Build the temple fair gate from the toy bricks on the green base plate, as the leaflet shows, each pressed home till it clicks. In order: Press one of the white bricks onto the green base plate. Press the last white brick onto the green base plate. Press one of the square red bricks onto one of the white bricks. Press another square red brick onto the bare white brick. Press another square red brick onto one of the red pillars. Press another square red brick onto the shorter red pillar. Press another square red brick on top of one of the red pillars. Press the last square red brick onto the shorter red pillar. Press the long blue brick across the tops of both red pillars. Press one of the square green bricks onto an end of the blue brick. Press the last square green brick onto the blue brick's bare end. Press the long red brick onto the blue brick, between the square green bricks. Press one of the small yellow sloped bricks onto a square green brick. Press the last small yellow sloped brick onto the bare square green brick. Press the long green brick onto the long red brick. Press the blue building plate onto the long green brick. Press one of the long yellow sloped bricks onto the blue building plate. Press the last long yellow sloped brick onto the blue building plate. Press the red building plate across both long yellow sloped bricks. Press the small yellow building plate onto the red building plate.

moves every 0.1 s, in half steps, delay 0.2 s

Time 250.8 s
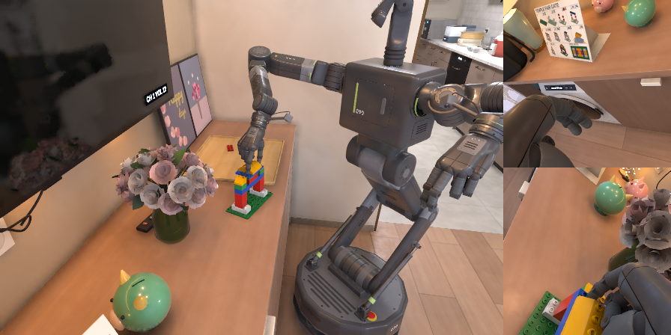C528 R500631506500600500450499413037t516514622i515588626m507544568r490541560l478540554e506557601 L597591392499600500584500554078t515500624i524407626m506407625r490460566l479461560e695547420

R500500500
R500502500t501516496i502478499m500501499r500500499l500501499
R501504502t500517496i501477499
R498506501t500518496i501476498m500500499
R498506501t500519495i502475497m500500499r500500499
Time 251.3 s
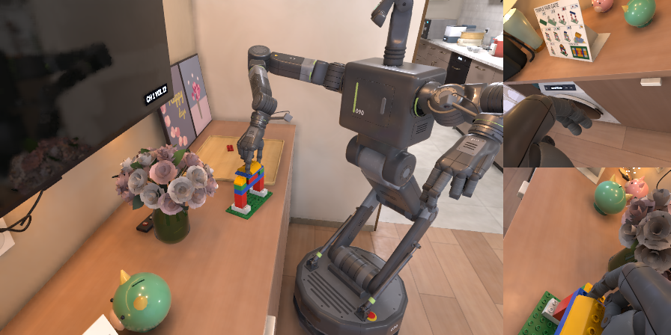C528 R500631505500600500450500413036t516514622i515587626m507544567r490542559l478540554e506556601 L597591392500600500584500554078t515500624i524407626m506407625r490460566l479461560e695547419

Rt501521495i503474497l501500499
Rt501522494i503473497m500500499
hold
Rt501524493i503471496m500500499r499501499
R499504503t501514498i501485500r500500499
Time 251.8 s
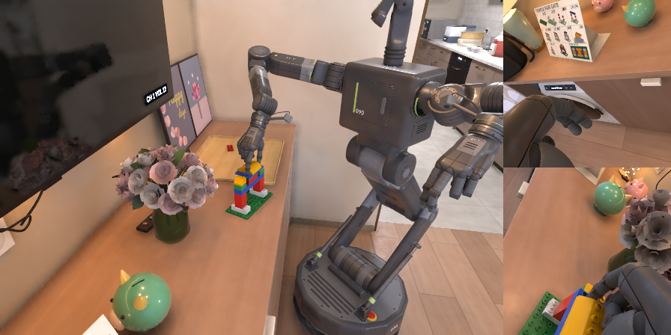C528 R500631505499600499450499413036t517514622i515587626m507544565r490542558l479541552e506557601 L597591392499600500584500554078t515500624i524407626m506407625r490460566l479461560e695547419

R499500503t500499500i500499500m500500501r500500501
R498498501i500501500m500500501r500500501
R498496501t500499500i500502500
R497494499t500499500i500502500
R498494494500504500500t500499501
R497496491500506500500
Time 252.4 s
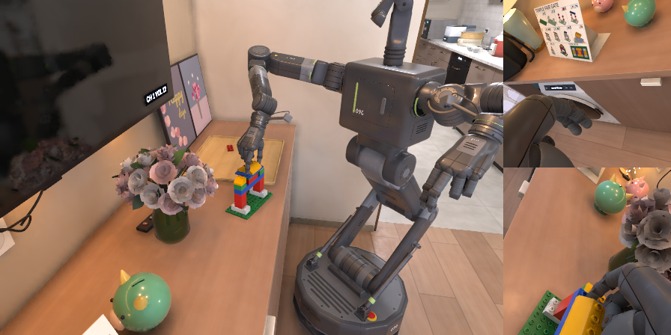C528 R500631505500600500450500413040t517512623i515589626m507544565r490542558l479541552e506556601 L597591392500600500584500554078t515500624i524407626m506407625r490460566l479461560e695547419

Rt500500501
hold
Rt501501500
hold
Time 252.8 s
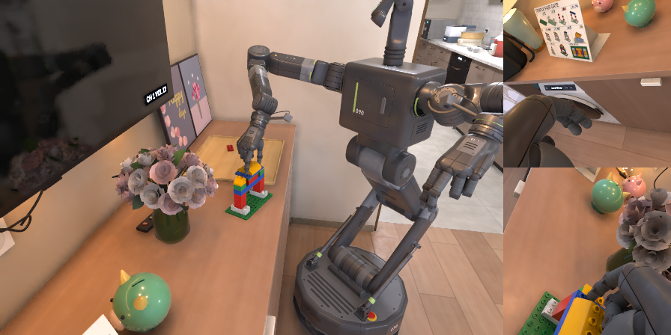C528 R500631504500600500448500415042t517510624i515590626m507544565r490542558l479541552e506556599 L597591392500600500584500554078t515500624i524407626m506407625r490460566l479461560e695547419

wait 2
Rt501501499
Rt501502499
hold
Rt501502499
Rt501502499
Rt500502499
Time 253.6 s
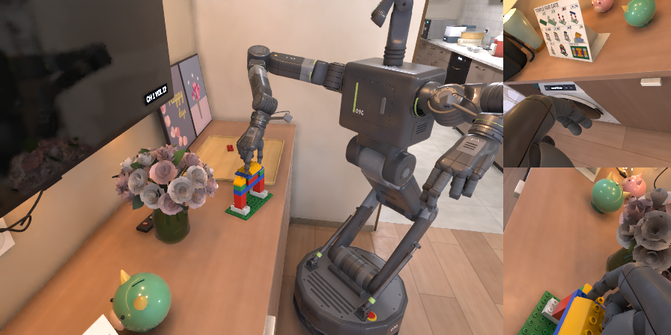C528 R500631504500600500448500415041t518511623i515590626m507544565r490542558l479541552e506556599 L597591392500600500584500554078t515500624i524407626m506407625r490460566l479461560e695547419

hold
hold
Rt499502499
hold
Rt501502500
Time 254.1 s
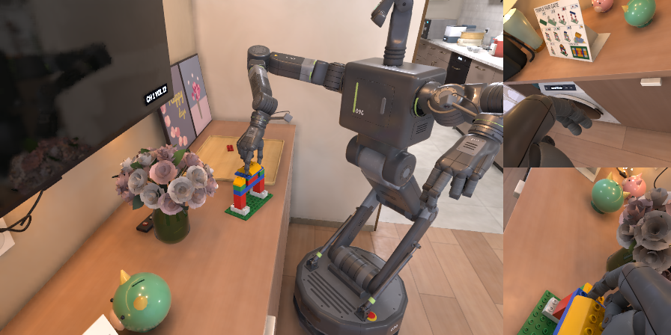C528 R500631504500600500448500415039t518513621i515590626m507544565r490542558l479541552e506556599 L597591392500600500584500554078t515500624i524407626m506407625r490460566l479461560e695547419

Rt502500500
hold
Rt502500500
hold
hold
Rt501502500
Rt501501500
Rt501501500
Rt500501500
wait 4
Ri500499501
hold
Rt496492502i500498498m499499509r500498508l500498507
R500500500t495491502i500500499
R502502499t496499502i501498501m500500506r500499505
Rt499518498i501482501m500501499r500500499l500500499
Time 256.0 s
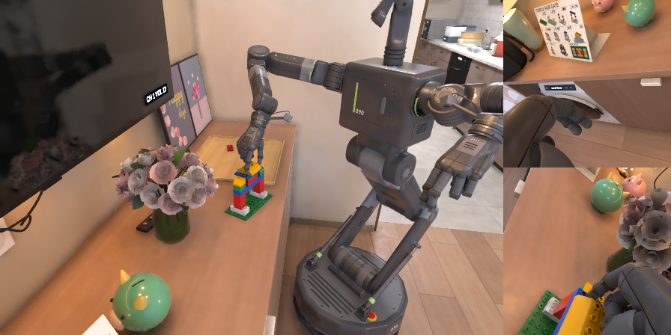C528 R500631504500600500448500415040t520512622i515590626m506544568r490541560l479540554e506556599 L597591392500600500584500554078t515500624i524407626m506407625r490460566l479461560e695547419

R501502502t501532490i502468497m500500497r500500497l501500497
Rt502530488i502467494m500500497r500500497
R499502503t502529490m500500497r500500497l501501498
Rt502525491i504466494m500500497r500500497l501501498
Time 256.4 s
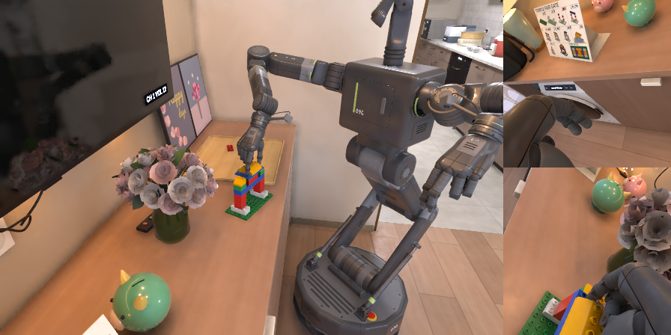C528 R500631504500600500448500415037t516513623i515586626m506544572r490540564l479539557e505556599 L597591392500600500584500554078t515500624i524407626m506407625r490460566l479461560e695547419

Rt501523492i504464494m500500497r500500497l500500498
Ri503465495m500500497r500500497l500500498
hold
Rm500500497r500501498l500501498
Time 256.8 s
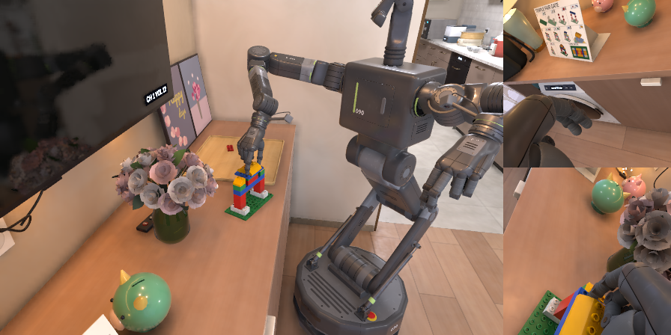C528 R500631504500600500448500415034t517517622i515588626m506544568r490540560l479540554e505557599 L597591392500600500584500554078t515500624i524407626m506407625r490460566l479461560e695547419

hold
hold
Rt499523492i504464495m500501498r500501498l500501499
hold
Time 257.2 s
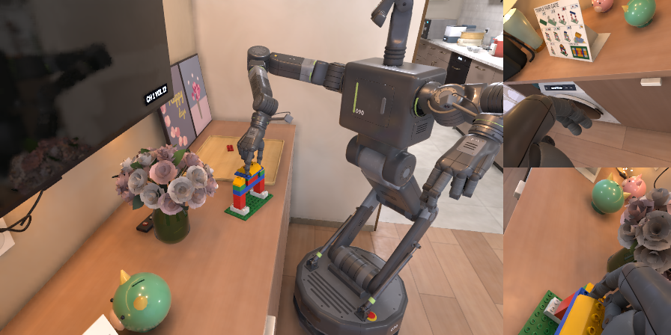C528 R500631504500600500448500415034t517517622i514588626m506544564r490541558l479541552e505557599 L597591392500600500584500554078t515500624i524407626m506407625r490460566l479461560e695547419

R499502503
Ri504465495r499502499
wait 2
R497510503
R497516503
R497516503
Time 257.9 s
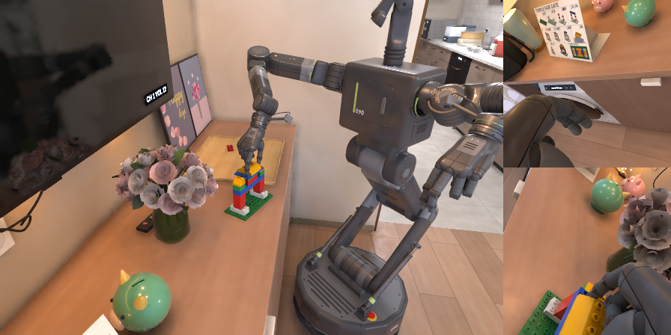C528 R500631504500600500448500415035t517517622i515588626m506545563r490543556l478542551e505557599 L597591392500600500584500554078t515500624i524407626m506407625r490460566l479461560e695547419

hold
hold
R496520506
R496524506t498522492
R496530506t501525491
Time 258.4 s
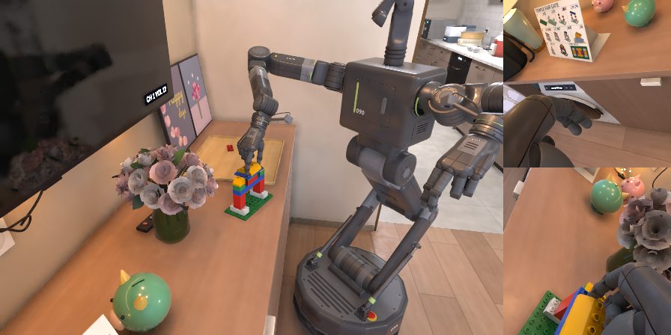C528 R500632504499600499448499415035t517517622i515588626m506545563r490543556l478542551e505557600 L597591392499600500584500554078t515500624i524407626m506407625r490460566l479461560e694547419

R496532506
hold
R496532506
hold
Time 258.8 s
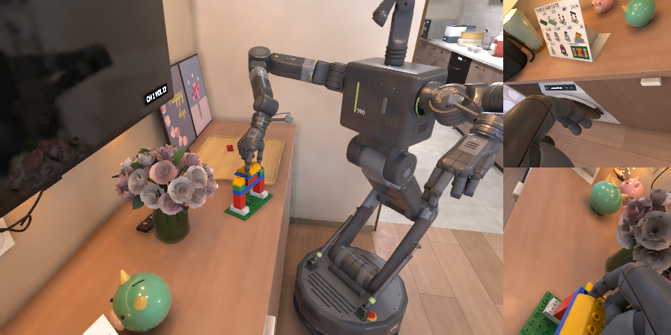C528 R500632504498600498448498415034t517517622i515589626m506545563r490543556l478542551e506558600 L597591392499600500584500554078t515500624i524407626m506407625r490460566l479461560e694547419

hold
hold
R496532508
hold
R497532509
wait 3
R499532509
R499532511
R499532511
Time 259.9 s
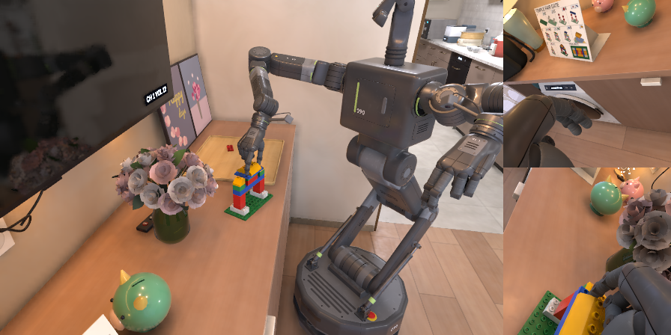C528 R500632505498600498448498415034t518518621i515590626m506545563r490543556l478542551e506558600 L597591392499600500584500554078t515500624i524407626m506407625r490460566l479461560e694548419

hold
R499528509
R498524507
R497520505
R499518504
R499514503
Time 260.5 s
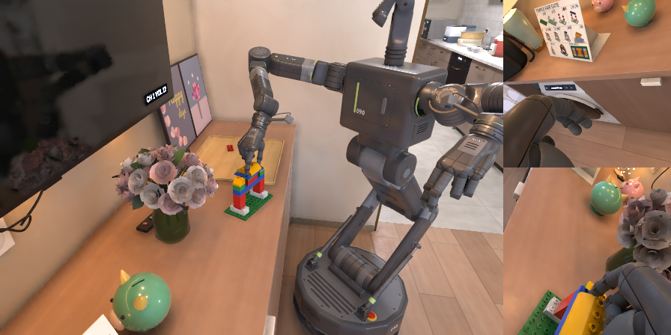C528 R500632505498600498448498415033t518519621i515591625m506545563r490543556l478542551e506558601 L597591392499600500584500554078t515500624i524407626m506407625r490460566l479461560e694548419

R498510501
R498506501
R497504499
hold
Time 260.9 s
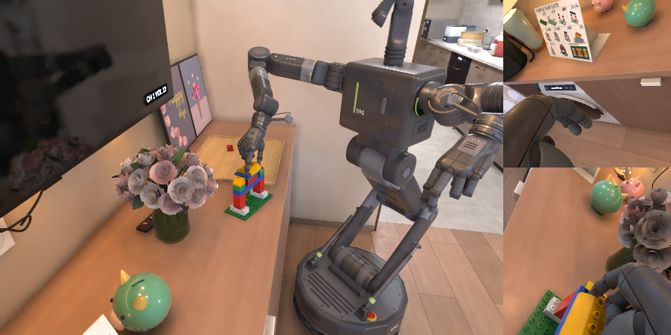C528 R500632505499600499448498415034t518519621i515591625m506545563r490543556l478542551e506558601 L597591392499600500584500554078t515500624i524407626m506407625r490460566l479461560e694547419

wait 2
R498502501t500513498i501481500
R496500501t500499500i500499500
Rt500499500i500501500
Ri500502500
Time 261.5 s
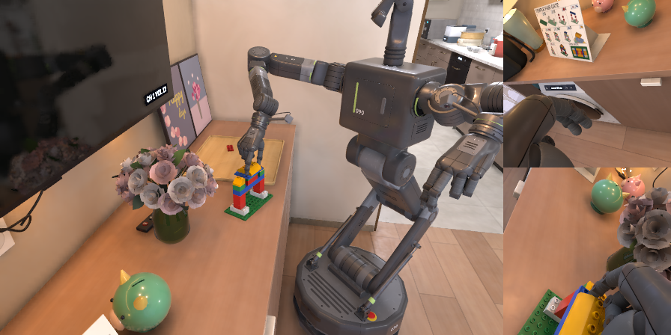C528 R500632505499600499448499415034t518518621i515591625m506545563r490543556l478542551e506557600 L597591392499600500584500554078t515500624i524407626m506407625r490460566l479461560e695547420

R498498501t500499500i500502500
R498492501t500497501i500502500m500500501
R498482501t499486504i500507500m500499505r500499502l501498503
R498474501t498484503i500505500m500498507r500498506l501498506e504480501
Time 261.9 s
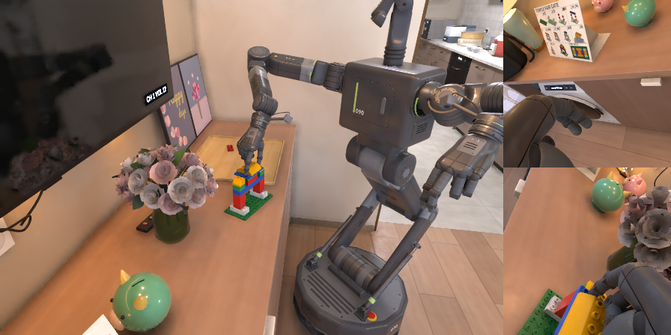C528 R500632505500600500448500415038t518516622i515593625m506545563r490543556l478542551e506557600 L597591392500600500584500554078t515500624i524407626m506407625r490460566l479461560e695547419

R500482500t498486501m500499507r500499504
R500492500t498492500m500500506r500499506l500500502
Rr500499505l500500502
Rt499498500m500500503r500498503
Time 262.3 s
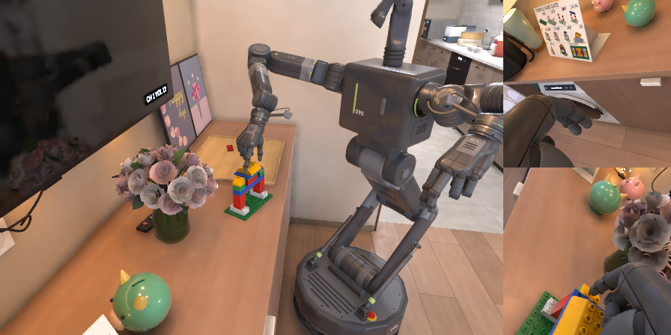C528 R500628505500600500448500415056t516500625i515599625m506543570r490541561l479539556e506554600 L597591392500600500584500554078t515500624i524407626m506407625r490460566l479461560e694548419

Rr500500502l501499502
R499502498500502500500t500503499i500496500r500500501l500500502
R497508491500506500500
R496512489500508500500t500503500i500496500l500500501
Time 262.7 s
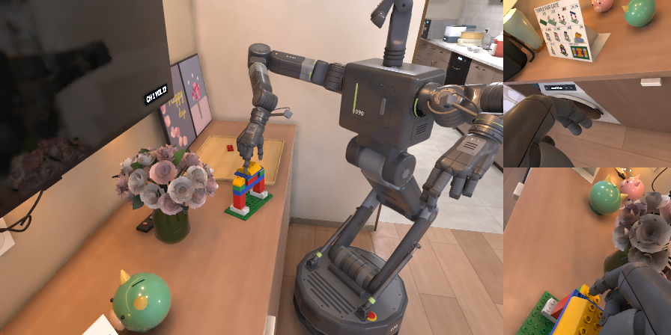C528 R500628505500600500448500415061t515495625i515599625m506543574r490540565l479539558e506554600 L597591392500600500584500554078t515500624i524407626m506407625r490460566l479461560e694548420

R498514494t500502500
R498510501t500508501i500493501m500500499r500500499l501500499
R499506503t500501500i500498500m500501500r500500501l501500500
Rt500504500i500496500r501500500
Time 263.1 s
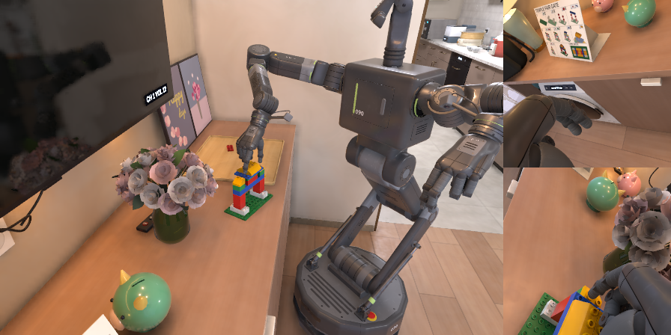C528 R499630503500600500444500417054t515499625i515594625m506543574r490540566l478539560e505555598 L597591392500600500584500554078t515500624i524407626m506407625r490460566l479461560e694548420

Rt501513500i501488500m500500498r500500498l500500498
Rt500501499i500498497m500500501r499500500l500500501
Rt500500495i500499492m500500501r500500501l500500501
R500500500t500504498i500498500m500500501r500500501l500500501
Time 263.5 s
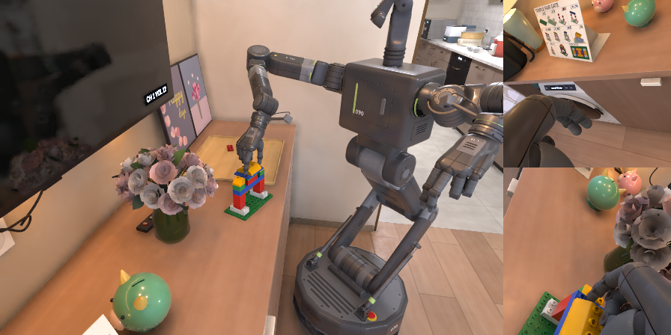C528 R499631503500600500444500417044t515506625i515586626m506544574r491540565l479539559e505556598 L597591392500600500584500554078t515500624i524407626m506407625r490460566l479461560e694548420

Rt501519499i501483500m500500497r500500498l500500498
Rt503531494i503471495r500500497l501500497
Rt503532492i503469491m500500497r500500497
Rm500500497r500500497l501501497
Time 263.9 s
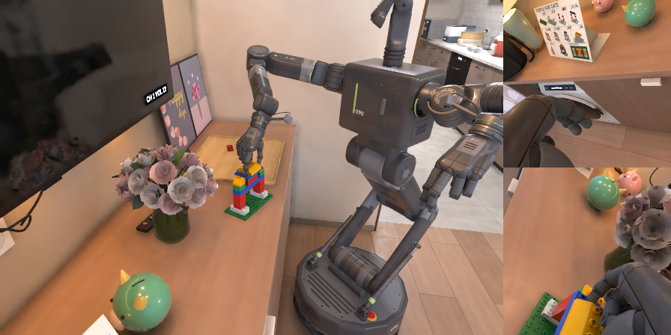C528 R499631503500600500444500417039t515509623i515584624m506544574r490540565l479539559e505556597 L597591392500600500584500554078t515500624i524407626m506407625r490460566l479461560e694548420

Rm500500497r500500497
Ri504471493m500500497r500500497l500500498
Rm500500497r500500497l500500498
hold
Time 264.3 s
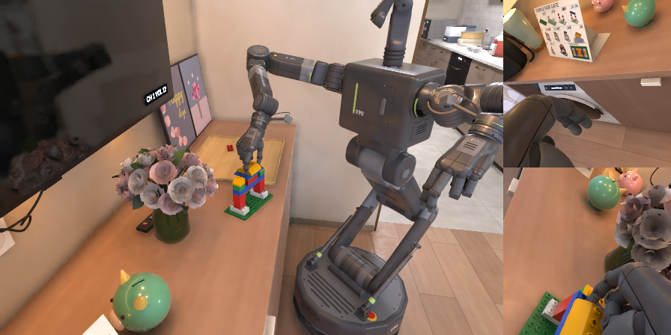C528 R499631503500600501444501417037t515511622i514583623m506544569r490540561l479540555e505556597 L597591392500600500584500554078t515500624i524407626m506407625r490460566l479461560e694548420

R498500501t502528493i504468492m500500497r500501497l500501498
hold
Rt501528493m500500497l500501498
R499502503498500501500
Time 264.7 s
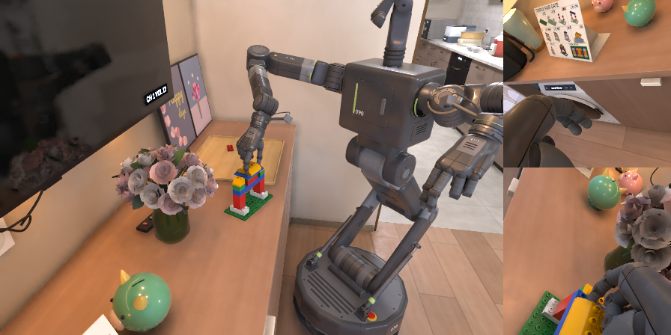C528 R499631503500600501444501417037t516512623i515584623m506544566r490540558l479540553e505556597 L597591392500600500584500554078t515500624i524407626m506407625r490460566l479461560e694548420

Rm500501498r499501499l500501499
hold
hold
R499506503r500502499
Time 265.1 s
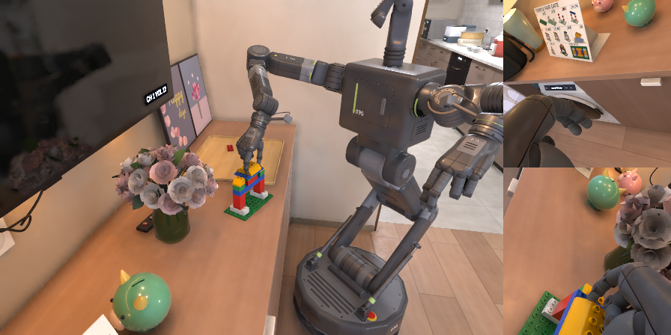C528 R499631503500600500444501417037t516512623i516584623m506544563r490541556l478541551e505556598 L597591392500600500584500554078t515500624i524407626m506407625r490460566l479461560e694548420

R499510503
R499514503
R499516503
R499516503
hold
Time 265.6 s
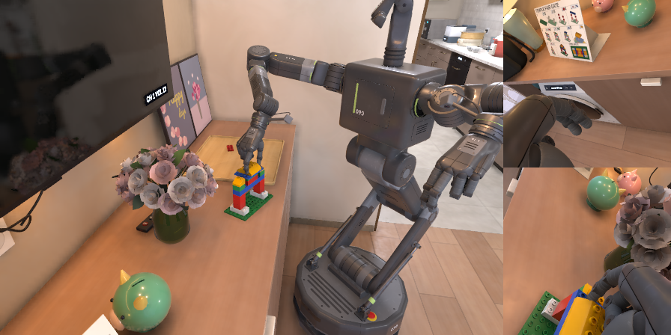C528 R499631503500600500444500417037t516512623i516584623m506545562r490543556l478542551e505556597 L597591392499600500584500554078t515500624i524407626m506407625r490460566l479461560e694548419

R497516503
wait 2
R497510503t501517497i501484498
R496502501t499500500i500499500
Rt500499500i500500502
Rt500498501i500501504
R498500501t500499501i500501503
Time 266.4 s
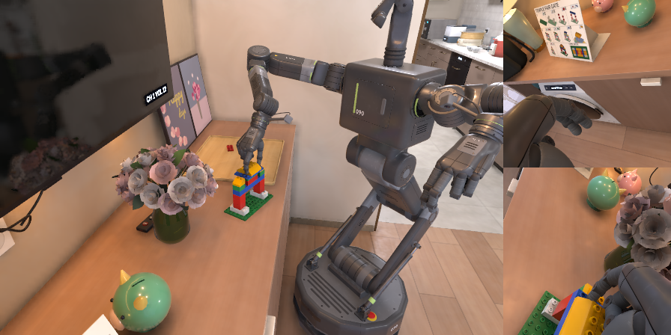C528 R499631503500600500444500417038t516512623i516586623m506545562r490543556l478542551e505556598 L597591392499600500584500554078t515500624i524407626m506407625r490460566l479461560e694548419

R499492503t500498501i500502501
R499470509500504500500t500492501i500507500m500499504r500498504l500499503
R496452518500508500500t499490501i500508500m500499506
R489448537500520500500m500500506r500498507l501498506
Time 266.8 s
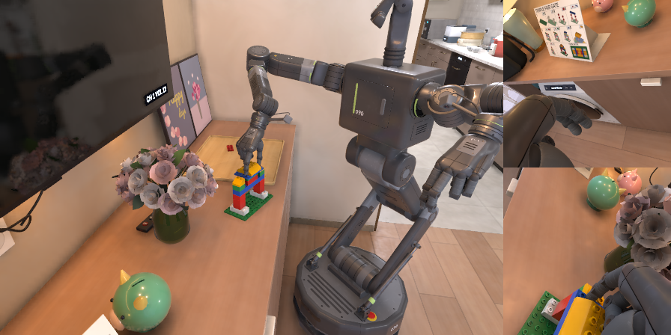C528 R499631503500600500444500417042t516509624i515587626m506545562r490543556l478542551e505556598 L597591392500600500584500554078t515500624i524407626m506407625r490460566l479461560e694548420

R486456558500532500500t499500499i499499499m500500508r500499507l501498507
R482470573500540500500t500508494i500492494l501499505
R482482578500540500500t500511489i500490491r500500503e528502558
R480492580500540500500t500507492i500493491
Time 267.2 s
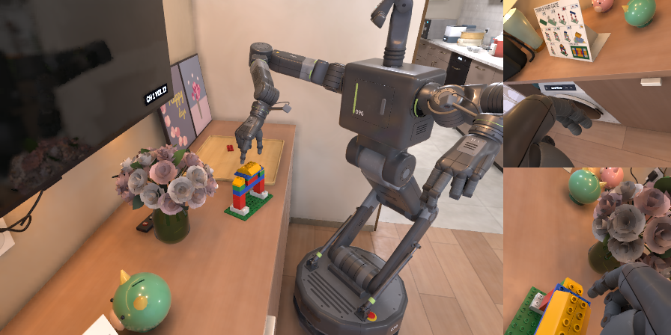C528 R497622510500600500434500425054t515500625i515594626m506544570r490540563l479539557e508553605 L597591392500600500584500554078t515500624i524407626m506407625r490460566l479461560e694548420

R480496578500540500500t500504492i500496492m500500501
R480500580502540499500t500502498i500499500
R480502578502540499500t500508496i501493499m500500498r500500498l500500498
R480506580502540499500t500502498i500499499m500499500r500499500l501500500
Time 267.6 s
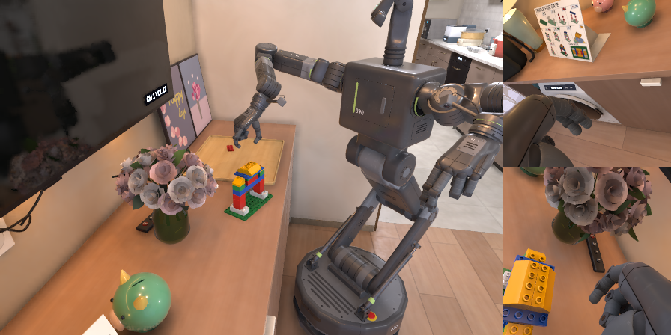C528 R494619526500600499415499447037t516511614i515583615m506544574r490540566l479539560e514555617 L597591392500600500584500554078t515500624i524407626m506407625r490460566l479461560e695547419

R478510579502542499500t500505498i500495498m500500499r500500499l500500499
R480514578502542499500t500506498i500494498m500500497r500500497l500500498
R481518576500540500500t500507499i501493499m500500497l500500497
R481522576500540500500t500504499i501497499m500500497r500500497
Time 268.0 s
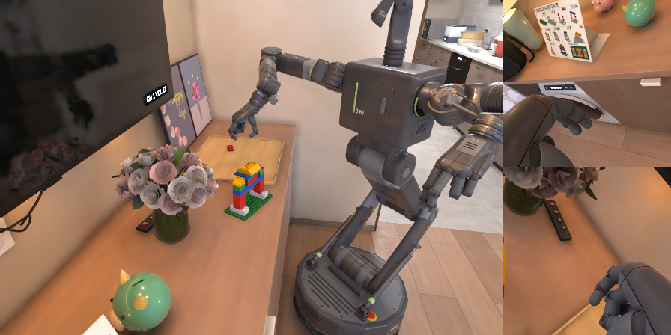C528 R490620542500600500404500473030t516516611i515579614m506543574r490540565l479539559e521561627 L597591392499600500584500554078t515500624i524407626m506407625r490460566l479461560e695547419

R481526576500540500500t500492500i499507498m500500503r500500502l500500502
R480528574502540499500m500500504r500501503
R480530574502540499500i499506499r500501503
R480528574502540499500r500500502l500500502
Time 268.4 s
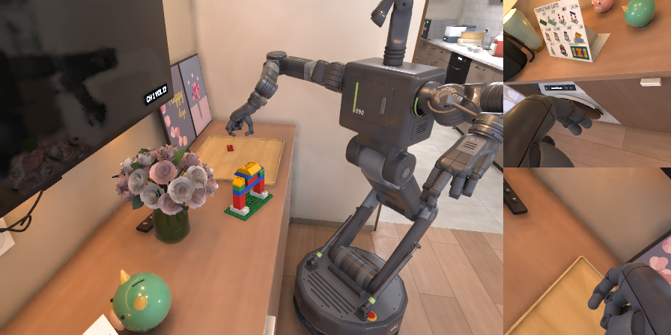C528 R486624558500600499400500501024t515520610i516575612m506543571r490540562l479539557e528566635 L597591392499600500584500554078t515500624i524407626m506407625r490460566l479461560e695547419

R480528574500540500500
R480528574500542500500
R480528574502540499500
R480526572502540499500
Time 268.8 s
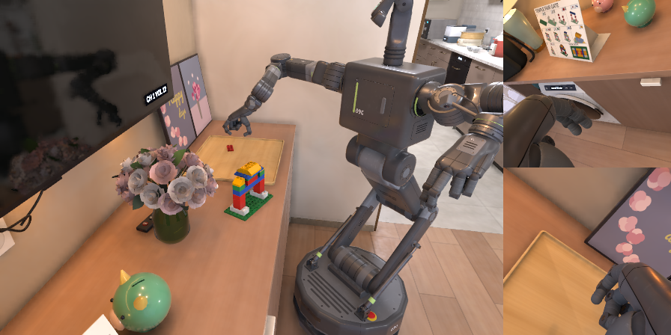C528 R483630573500600499404501529034t515513610i515580611m506543574r490540566l478539560e534569639 L597591392499600500584500554078t515500624i524407626m506407625r490460566l479461560e695547419

R480528574503540501500
R482528571501540502500
R482528573500540500500
R480526572500540500500
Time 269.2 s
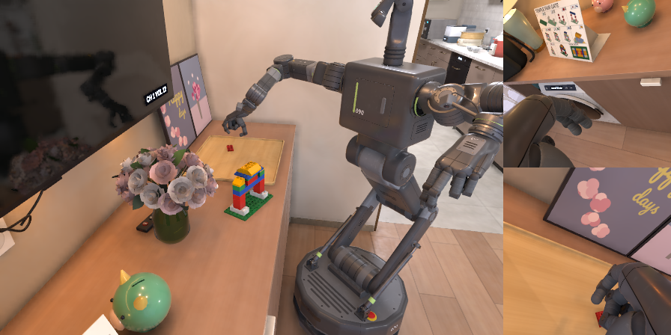C528 R479636588500600500417500555034t515513610i515580611m506543574r490540566l478539560e538571642 L597591392499600500584500554078t515500624i524407626m506407625r490460566l479461560e695547419

R480528574502540499500
R482528573502542499500
R482528571502542499500
R480528572500540500500
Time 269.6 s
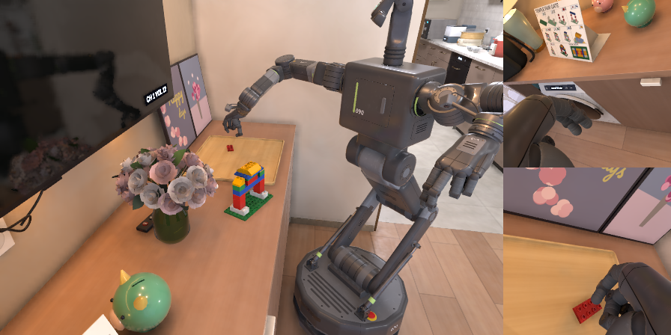C528 R475642604500600500436500577034t515513610i515580611m506543574r490540566l478539560e540571643 L597591393499600500584500554078t515500624i524407626m506407625r490460566l479461560e695547419

R481532570500538500500
R482540565502540499500
R483546556503538501500
R489554542503532501500
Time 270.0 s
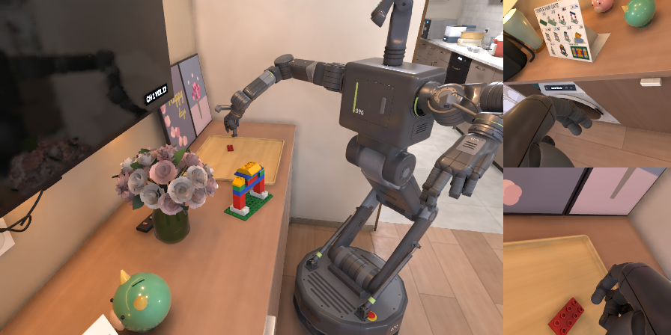C528 R472648619500600499460501592034t515513610i515580611m506543574r490540566l478539560e538571642 L597591393499600500584500554078t515500624i524407626m506407625r490460566l479461560e695547419

R494554525500524500500
R497536509
R498512501500504500500
hold
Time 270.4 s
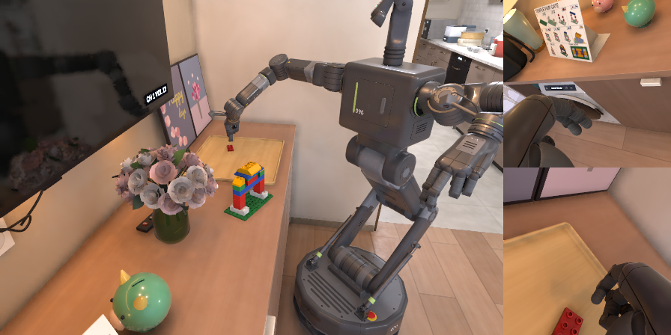C528 R470659628500600500482500598034t515513610i515580611m506543574r490540566l478539560e532571638 L597591393500600500584500554078t515500624i524407626m506407625r490460566l479461560e695547420

hold
hold
hold
hold
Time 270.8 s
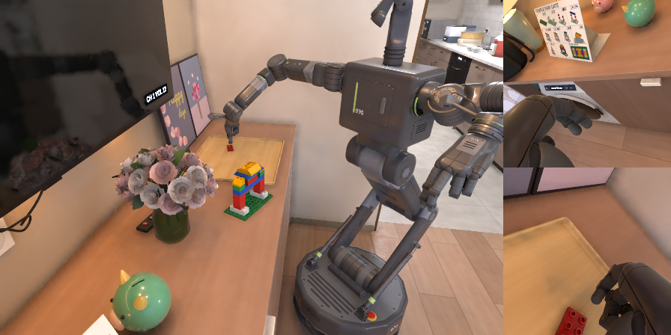C528 R470661629500600500484500599034t515513610i515580611m506543574r490540566l478539560e531571637 L597591393500600500584500554078t515500624i524407626m506407625r490460566l479461560e695547419

R499498496
hold
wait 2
R501512497
R504526499
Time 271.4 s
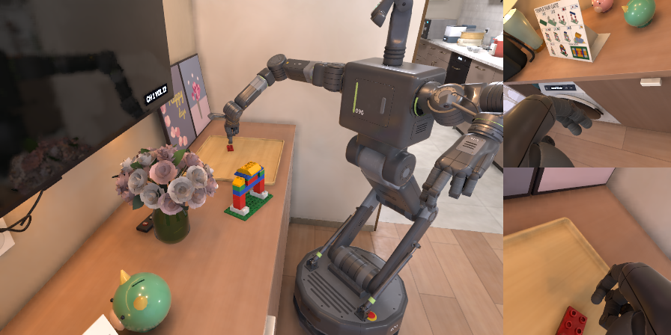C528 R469661628500600500484500599034t515513610i515580611m506543574r490540566l478539560e531571637 L597591393500600500584500554078t515500624i524407626m506407625r490460566l479461560e695547419

R506536500
R504538501
R502530499
R499522498t501503497i501498496e493512492
